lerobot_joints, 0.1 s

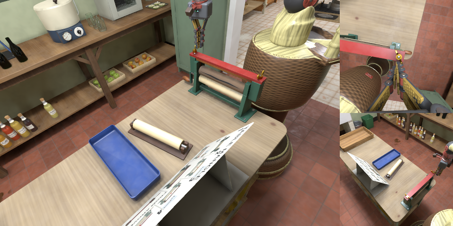R joints 8 -5 29 112 0 44 129, 453 -57 244, -1 0 -100, 68 -73 -1, 0. Torso joints 250. Base. Camera 731 748 659, -7 -70 -71, -97 22 -12
{"j1.pos": 8.0, "j2.pos": -5.0, "j3.pos": 28.9, "j4.pos": 112.3, "j5.pos": 0.3, "j6.pos": 44.1, "j7.pos": 128.8, "grip.pos": 0, "t1.pos": 250.2, "forward.pos": 0.0, "left.pos": 0.0, "turn_left.pos": 0.0}

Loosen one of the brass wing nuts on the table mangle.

{"j1.pos": 7.9, "j2.pos": -5.6, "j3.pos": 28.1, "j4.pos": 112.1, "j5.pos": 0.3, "j6.pos": 45.7, "j7.pos": 128.7, "grip.pos": 30, "t1.pos": 250.3, "forward.pos": 0.1, "left.pos": -0.1, "turn_left.pos": 0.0}
